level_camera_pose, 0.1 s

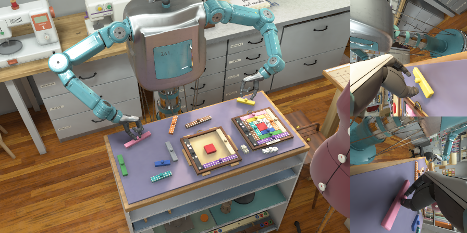R -222 1253 1099, 31 85 -43, 81 0 58, 2, tips 15 33 124, 16 57 126, 7 43 72. L 335 1239 1350, -20 85 -49, 93 0 -38, 22, tips 15 -21 125, 15 -73 125, 7 -43 74. Base. Camera 1293, -2 71 70, 100 3 0
R445813525531585457581500558002t500500500i500500500m500500500 L584810588480585451593500462022t500500500i500500500m500500500 B500500500

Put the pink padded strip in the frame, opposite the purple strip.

R445807525530585457581500558000t501510497i501490497m500500497 Lt500500499i500501500
